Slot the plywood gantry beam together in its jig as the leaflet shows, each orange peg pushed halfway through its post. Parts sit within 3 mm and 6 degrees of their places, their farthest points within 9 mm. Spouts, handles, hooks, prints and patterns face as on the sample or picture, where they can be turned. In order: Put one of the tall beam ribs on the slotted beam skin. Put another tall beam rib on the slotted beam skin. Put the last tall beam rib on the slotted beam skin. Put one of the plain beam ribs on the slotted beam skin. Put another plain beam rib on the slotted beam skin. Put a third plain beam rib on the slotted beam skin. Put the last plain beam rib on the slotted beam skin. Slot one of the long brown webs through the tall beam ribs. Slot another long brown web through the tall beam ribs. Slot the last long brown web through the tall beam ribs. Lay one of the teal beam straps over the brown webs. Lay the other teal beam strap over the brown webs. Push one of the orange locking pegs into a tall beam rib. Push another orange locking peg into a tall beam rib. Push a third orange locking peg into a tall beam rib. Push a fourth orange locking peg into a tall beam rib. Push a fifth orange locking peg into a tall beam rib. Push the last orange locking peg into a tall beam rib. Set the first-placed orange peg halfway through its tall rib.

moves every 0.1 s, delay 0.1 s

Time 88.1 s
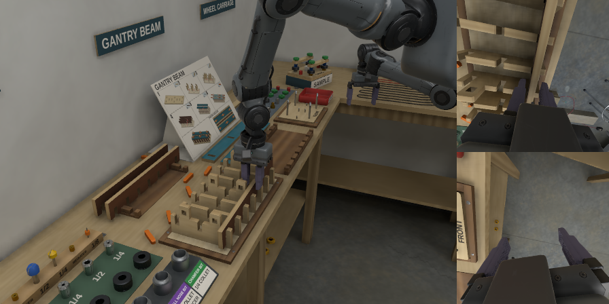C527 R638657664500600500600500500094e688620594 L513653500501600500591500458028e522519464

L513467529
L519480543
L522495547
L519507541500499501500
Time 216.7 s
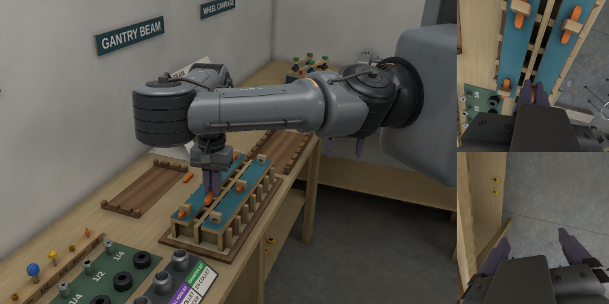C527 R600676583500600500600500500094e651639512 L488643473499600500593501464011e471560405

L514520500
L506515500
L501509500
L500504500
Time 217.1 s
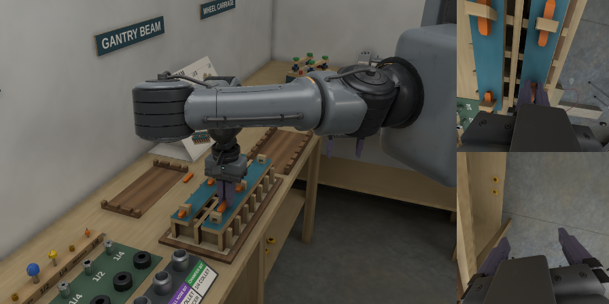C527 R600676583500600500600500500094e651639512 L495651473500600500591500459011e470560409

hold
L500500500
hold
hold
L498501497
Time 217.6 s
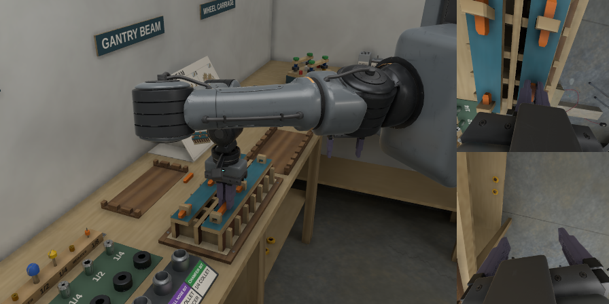C527 R600676583500600500600500500094e651639512 L494652473500600500591500459011e470561409

L496503493500501500500
L495503490
L495501489
L494500487
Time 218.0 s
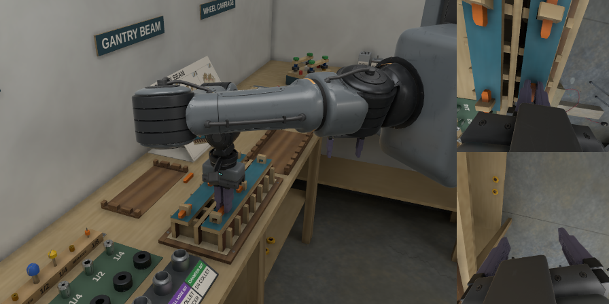C527 R600676583500600500600500500094e651639512 L493653470500600500591500458011e471562406

L493500485500500500500
L491500482
L490500480
L491501481
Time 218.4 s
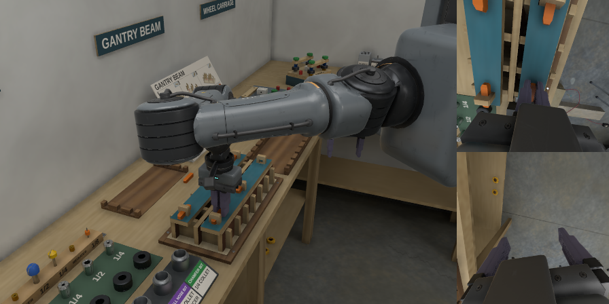C527 R601675584500600500600500500094e651639512 L491653465501600502591500458011e473564397

L493500485
L495500490
L495500490
hold
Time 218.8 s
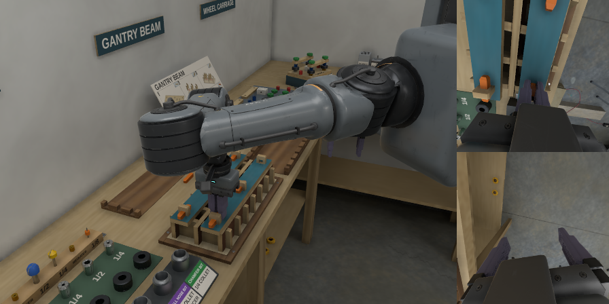C527 R601675584500600500600500500094e651639512 L490653463501600502591500458011e475566392

hold
L497500495
L499500499
L501500503
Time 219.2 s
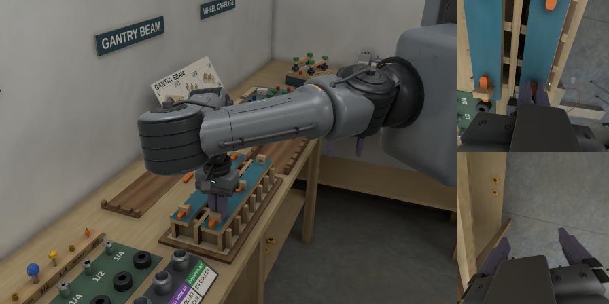C527 R600675583500600500600500500094e651639512 L490653463501600502591500458011e474565393

L503500507
L503500507
L502500504500500500514
hold
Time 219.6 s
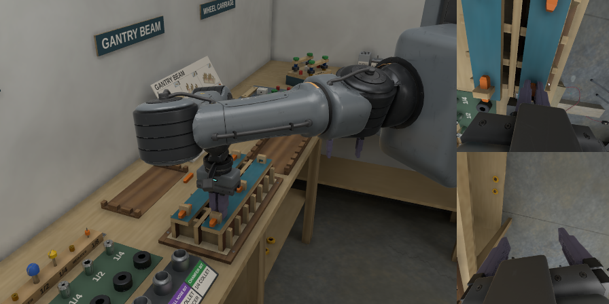C527 R600676583500600500600500500094e651639512 L490653464500600499591500458011e473564397

hold
hold
L501500503
hold
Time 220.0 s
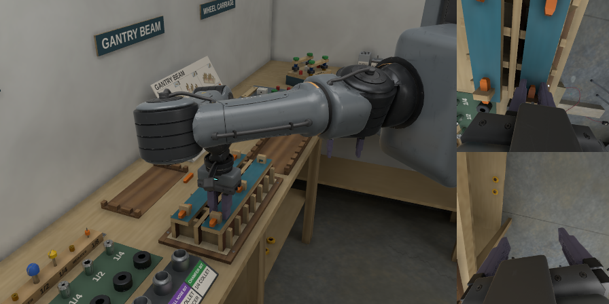C527 R601676583500600500600500500094e651639512 L491653465500600500591500458025e473564398

hold
hold
hold
L500492500
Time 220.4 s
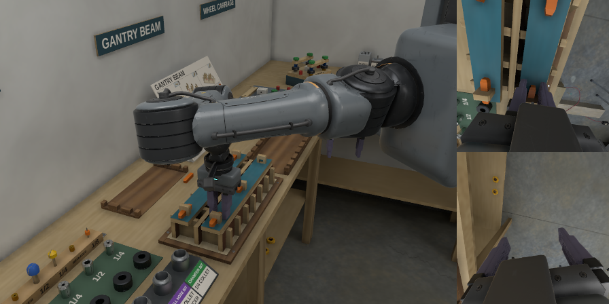C527 R600676583500600500600500500094e651639512 L490653465500600500591500458025e473564398

L499484500
L499486501
L500490503
L499492504
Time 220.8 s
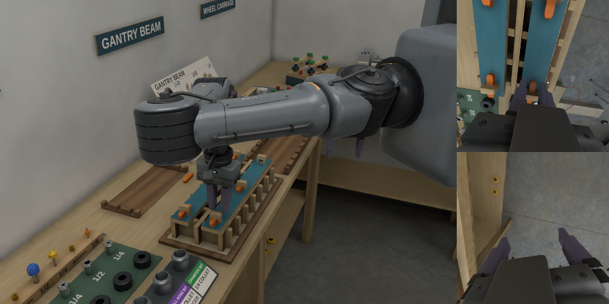C527 R600676583500600500600500500094e651639512 L490647465500600500591500458025e473564397

L499493504
L499493504e500496502
L499492503e500495501
L498492502e500496500
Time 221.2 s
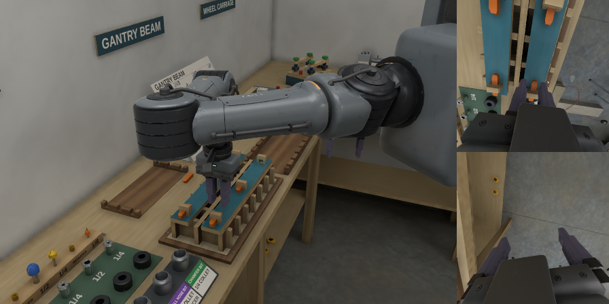C527 R600675583500600500600500500094e651639512 L490644467500600500591500458025e473563398

Re500501500 L498493502e500489502
L499492503e499490503
L498490504e500488504
L498490504e499489502
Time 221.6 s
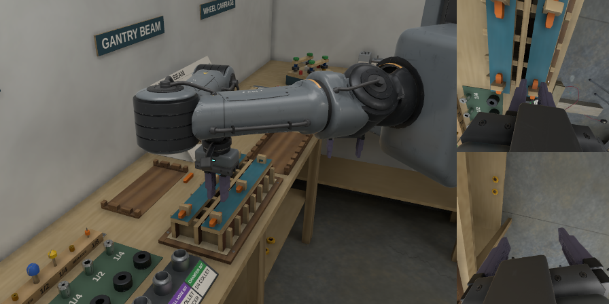C527 R601676583500600500600500500094e651639512 L489641468500600500591500458025e472560399

L497493507
L489497526e495479527
L481502547500499500500e493475548
L478506558e495479559
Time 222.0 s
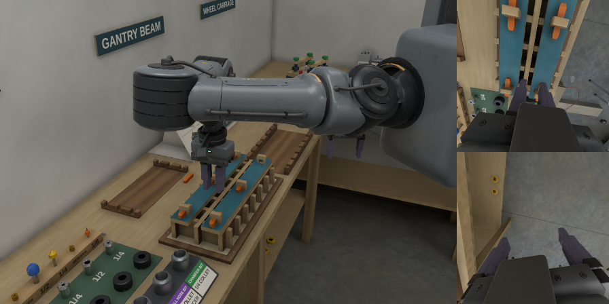C527 R600676583500600500600500500094e651639512 L484640479500600500591500459025e471550411

L478509559
L478511558
L478511558e505501557
L477510558501499500500
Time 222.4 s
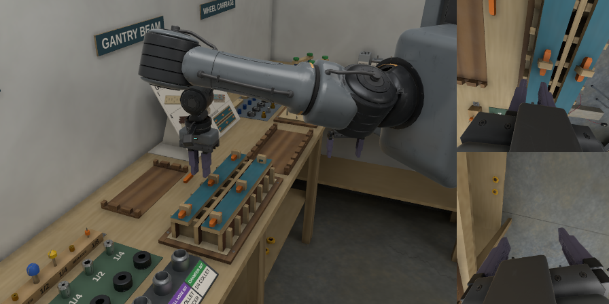C527 R600676583500600500600500500094e651639512 L475644505500600499591499459025e471546438

L477511558
L477511558
L478514555e521520557
L482525545501499501500e521526548
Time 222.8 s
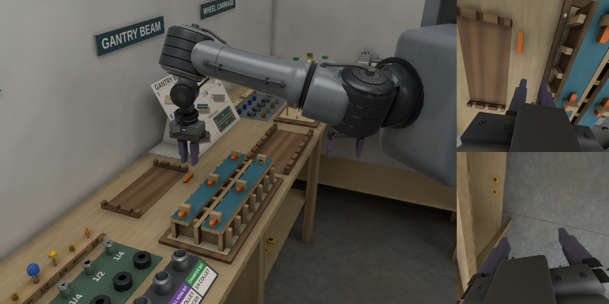C527 R600676583500600500600500500094e651639512 L465649530501600500591499460025e479552463

L487535531
L492531515
L495520504
L496510500500500501500
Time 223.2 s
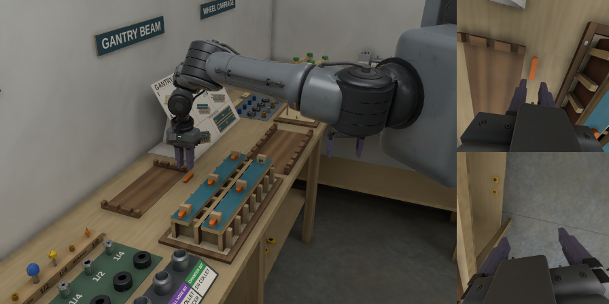C527 R601676583500600500600500500094e651639513 L462661539501600500592499460025e485560474

L498504500e500508500
hold
hold
hold
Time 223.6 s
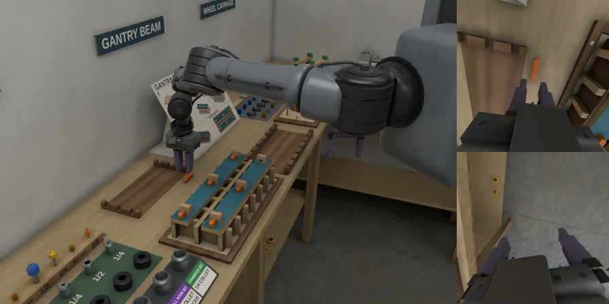C527 R600676583500600500600500500094e651639512 L462663539500600500592500460025e485564474

hold
L500505500
L500510499
L501517499
L501521500
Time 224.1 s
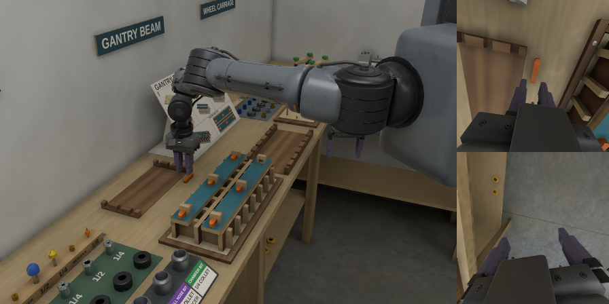C527 R600676583500600500600500500094e651639512 L461666538500600500592500460025e485566475

L501519500
L500513500
hold
L500501500
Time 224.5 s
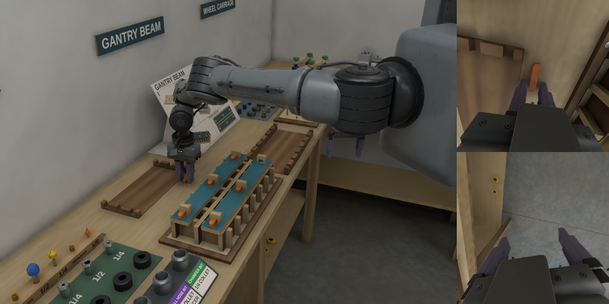C527 R601676583500600500600500500094e651639512 L462673538500600500592500460025e487570476

L500500500500500500475
hold
hold
hold
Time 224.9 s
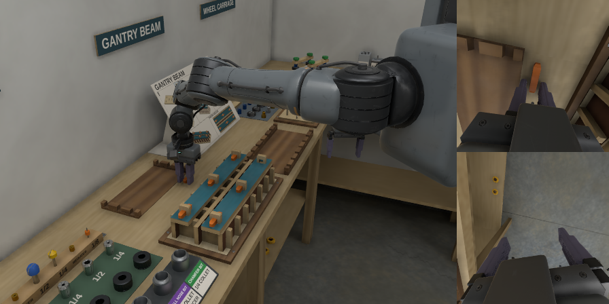C527 R600676583500600500600500500094e651639512 L462673538500600500592500460022e487570476

hold
hold
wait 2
L500493500
L502484500
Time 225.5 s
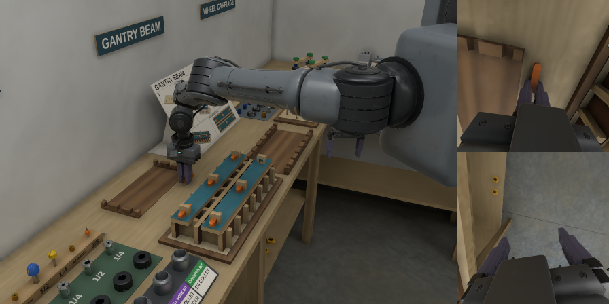C527 R600676583500600500600500500094e651639512 L462673538500600500592500460011e487570476

L507471498
L515462494
L528462490e486473478
L541469486e487476477
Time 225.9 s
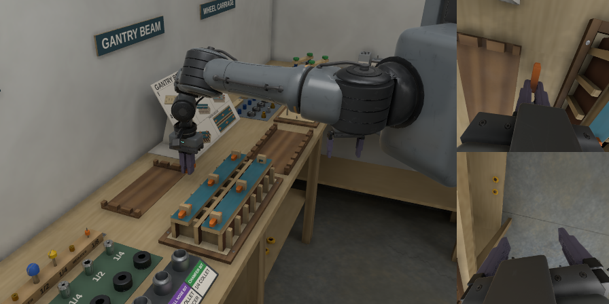C527 R600676583500600500600500500094e651639512 L467659537499600500592501460011e481560469

L549476482e490483480
L552481482e492488483
L553484482500501499500e495492488
L553484482e499487494
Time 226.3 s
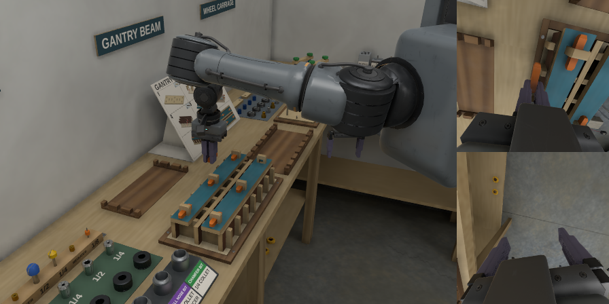C527 R600676583500600500600500500094e651639512 L485650530499600500592501460011e478554462

L553486482e502483499
L550490483499501499500e504488504
L540505486
L529519490
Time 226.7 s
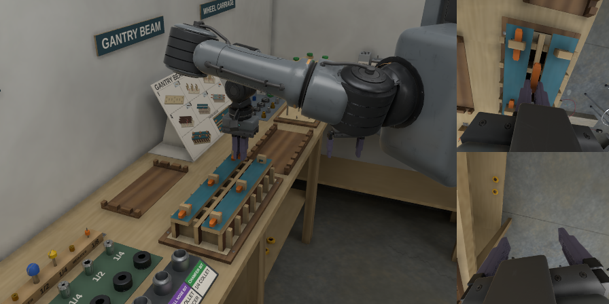C527 R600676583500600500600500500094e651639512 L510644522500600501591500459011e478549461

L516521495
L505516499500500500500
L500509500
L500503500
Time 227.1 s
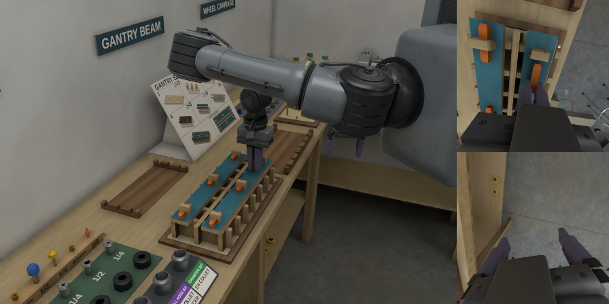C527 R601676583500600500600500500094e651639512 L516651520500600500591500459011e479553464

L500501500
hold
hold
hold
L502501503
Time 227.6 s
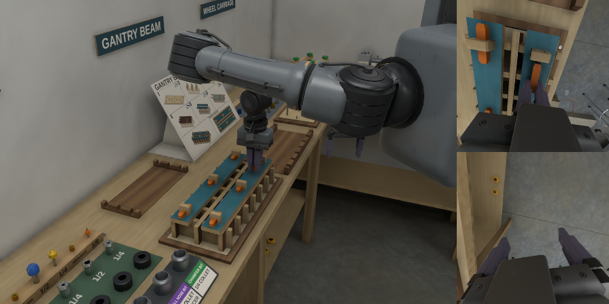C527 R600676583500600500600500500094e651639512 L516652520500600500591500459011e479553464

L504503507
L505502510
L505501511
L506500513
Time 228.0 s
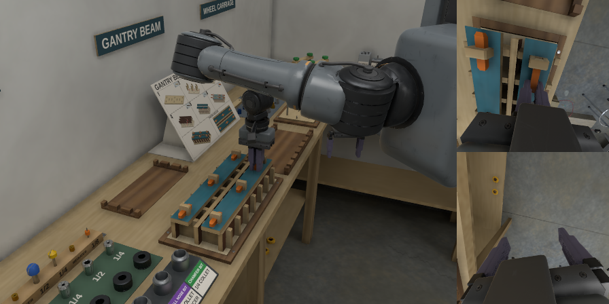C527 R600676583500600500600500500094e651639512 L517653523500600500591500459011e480554466

L507500516
L509500519
L510500520501500499500
L509500518
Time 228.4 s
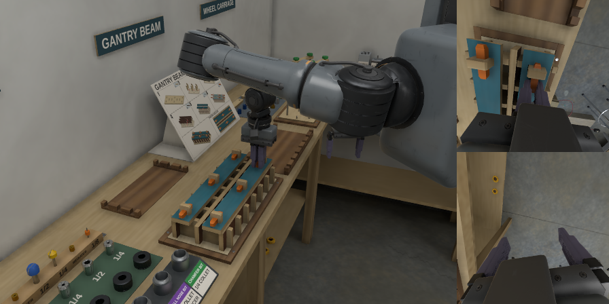C527 R600676583500600500600500500094e651639512 L519653527500600498591500459011e483554471

L508500516
L506500512
hold
hold
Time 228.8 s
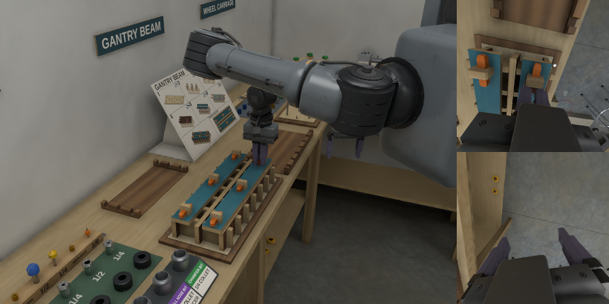C527 R600676582500600500600500500094e651639512 L520653530500600498591499459011e486555475

hold
L503500505e499496498
L501500500
L499500496
L497500493
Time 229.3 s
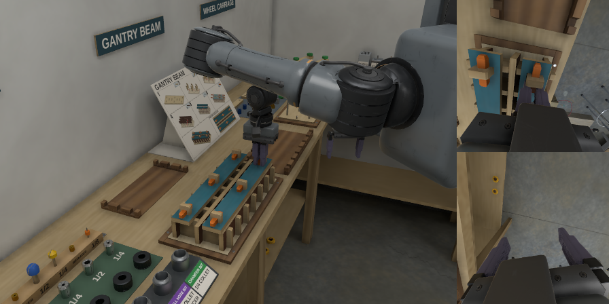C527 R600676583500600500600500500094e651639513 L520653530500600499591500459011e485554474

L497500493
L498500495500500500514
hold
hold
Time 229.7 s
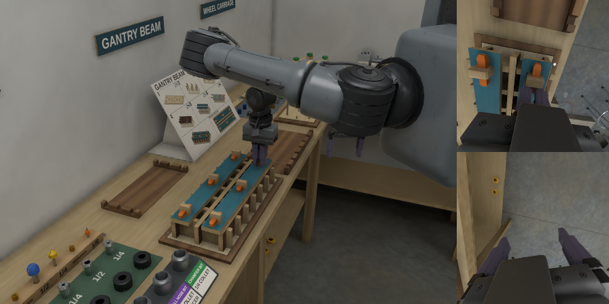C527 R601675583500600500600500500094e651639513 L520653529501600500591499459011e484554472

hold
hold
hold
hold
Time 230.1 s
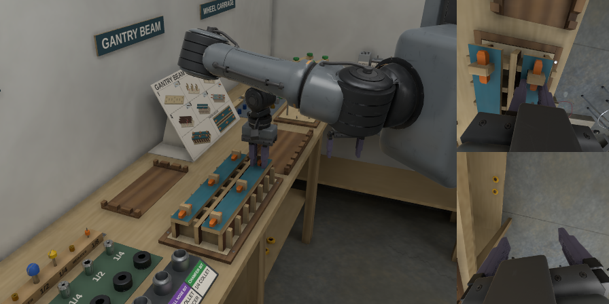C527 R600676583500600500600500500094e651639512 L519653528501600500591499459025e484554472

hold
hold
L500494500
L500486500
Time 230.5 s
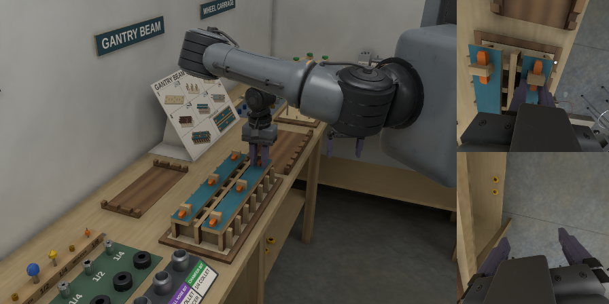C527 R600676583500600500600500500094e651639512 L519653528501600500591499459025e484554472

L501475503
L503467507e506476502
L508469518e515472512
L512478527e520481520
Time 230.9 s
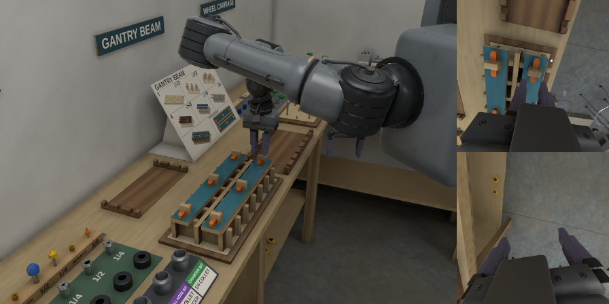C527 R600676583500600500600500500094e651639512 L521640532500600500591500459025e486544473

L511489523
L507496515
L503500506
L501500502
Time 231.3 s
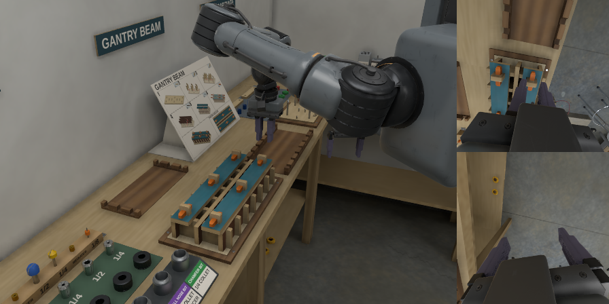C527 R600676583500600500600500500094e651639512 L525637539501600500591499459025e491542478

hold
hold
hold
L493500500
L483499499
